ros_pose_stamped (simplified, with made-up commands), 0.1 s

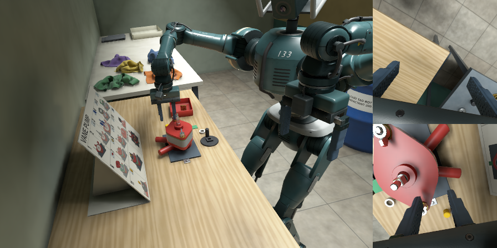R 464 -195 118, -1 -1 -100, 91 -42 0, 40. L 405 389 289, 0 0 -100, 0 100 0, 110. Base. Camera 850 689 624, -41 -77 -49, -86 50 -8
right_pose: {position: {x: 0.4645, y: -0.1946, z: 0.1184}, orientation: {x: 0.842, y: 0.539, z: -0.007, w: 0.002}}
right_gripper: {position: 0.0403}
left_pose: {position: {x: 0.4054, y: 0.3890, z: 0.2895}, orientation: {x: 0.000, y: 1.000, z: 0.000, w: 0.000}}
left_gripper: {position: 0.1100}
base: {forward: 0.0000, left: 0.0000, turn_left: 0.000}

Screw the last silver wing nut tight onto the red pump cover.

right_pose: {position: {x: 0.4687, y: -0.2212, z: 0.1184}, orientation: {x: 0.842, y: 0.539, z: -0.003, w: 0.003}}
right_gripper: {position: 0.0398}
left_pose: {position: {x: 0.4056, y: 0.3889, z: 0.2894}, orientation: {x: 0.000, y: 1.000, z: 0.000, w: 0.000}}
base: {forward: 0.0001, left: 0.0000, turn_left: 0.000}
